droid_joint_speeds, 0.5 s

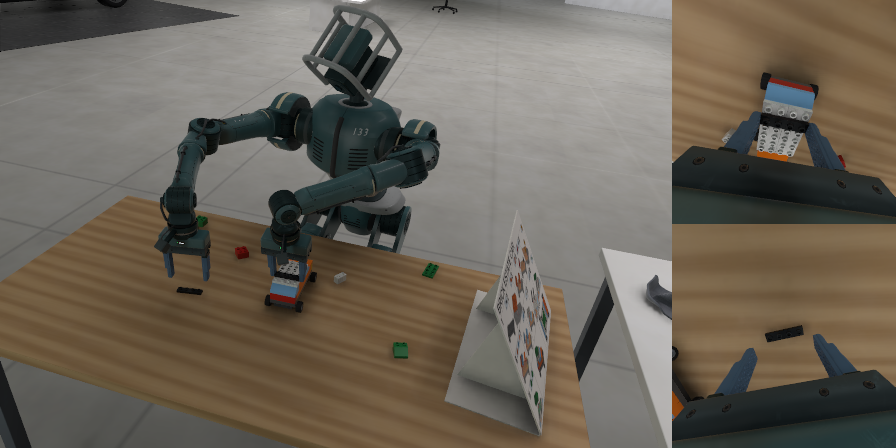R joints 95 19 -106 52 104 -81 11, 610 -172 56, -1 2 -100, 34 -94 -2, 79. L joints 106 11 -118 65 -55 81 57, 521 61 90, -19 -4 -98, 21 -98 0, 63. Torso joints 231. Base. Camera 1407 548 828, -80 -33 -50, -42 90 7

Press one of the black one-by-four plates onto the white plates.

[0.00, 0.00, 0.00, -0.01, 0.00, 0.00, 0.00, 0.28, -0.02, 0.00, -0.01, 0.00, -0.01, -0.02, 0.00, 0.52, -0.001, 0.000, 0.000, 0.000]
